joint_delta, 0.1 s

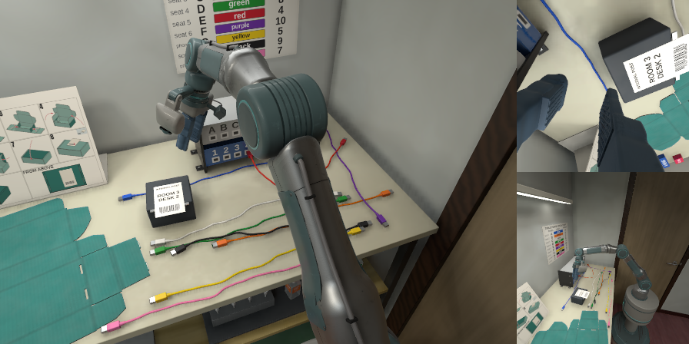R joints -12 37 67 21 73 -45, 668 221 175, 0 35 -94, -78 59 22, 38. Torso joints 35. Base. Camera -94 175 724, 73 -15 -67, -22 -97 -2

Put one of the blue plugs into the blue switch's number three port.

R459553412498541469500 B500500500
